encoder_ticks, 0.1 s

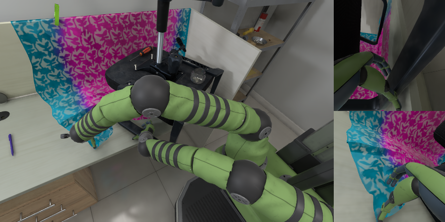R joints 8 57 -36 81 -39 42 116, 587 -644 21, 0 0 -100, -37 -93 0, 79, tips 15 -6 144, 23 87 144, 6 88 144. L joints -60 97 -4 47 -105 -38 17, 366 -579 21, 28 -62 -74, 87 48 -7, 75, tips 15 5 144, 23 -85 144, 6 -86 144. Torso joints 473. Camera 537 -124 785, -39 -52 -76, -87 49 11
2143,2693,1636,2967,1601,2528,3370,79,15,-6,144,23,87,144,6,88,144,1370,3157,1997,2584,851,1615,2242,75,15,5,144,23,-85,144,6,-86,144,473

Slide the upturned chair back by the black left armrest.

2144,2695,1636,2966,1601,2527,3371,79,15,-6,144,23,88,144,6,87,144,1370,3159,1997,2581,851,1615,2241,71,15,1,145,23,-82,144,6,-84,144,473
